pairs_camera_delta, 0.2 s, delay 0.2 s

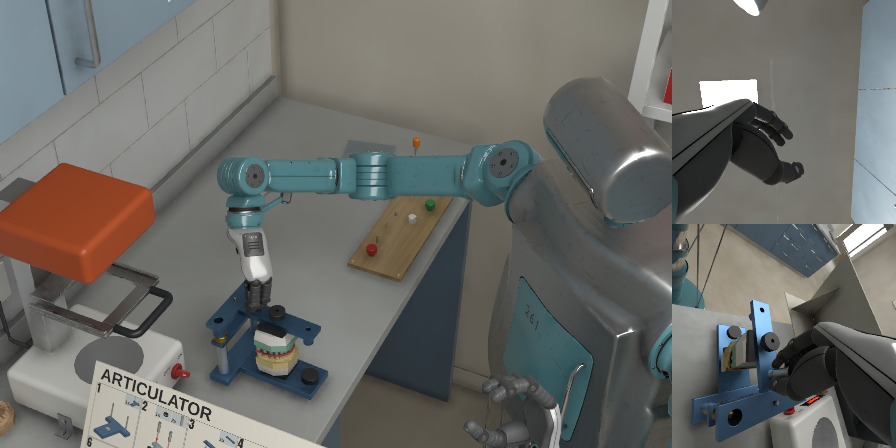R -147 132 1675, -17 74 65, 28 67 -69, 9, tips 15 34 124, 24 61 126, 6 55 123. L 175 217 1120, -80 -24 -54, -45 84 30, 36, tips 15 -21 124, 24 -72 126, 6 -72 125. Base. Camera 2207, 0 -79 -62

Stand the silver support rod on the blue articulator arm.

R: position x=+0 y=+1 z=+1 grip=+13 thumb thumb_x=+1 thumb_y=-6 thumb_z=+0 index index_x=+0 index_y=+5 index_z=+0 middle middle_x=+0 middle_y=+10 middle_z=+1 | L: position x=+0 y=+0 z=+0 | base forward=+0 left=+0 turn_left=+0.0
